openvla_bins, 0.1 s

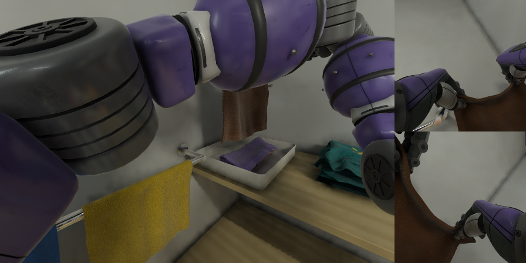R 218 -224 552, -20 30 93, -37 -91 21, 0, tips 15 39 127, 25 50 126, 9 52 128, -10 43 56. L 96 -192 429, -20 30 93, 37 90 -21, 0, tips 14 -38 126, 24 -52 126, 4 -50 126, -10 -43 56. Base. Head 0 15. Camera 1397, 0 -97 -26

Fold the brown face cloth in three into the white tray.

128 128 128 128 128 128 0 128 128 128 128 128 128 128 128 128 128 128 128 128 128 128 128 128 128 0 128 128 128 128 128 128 128 128 128 128 128 128 133 125 128 128 128
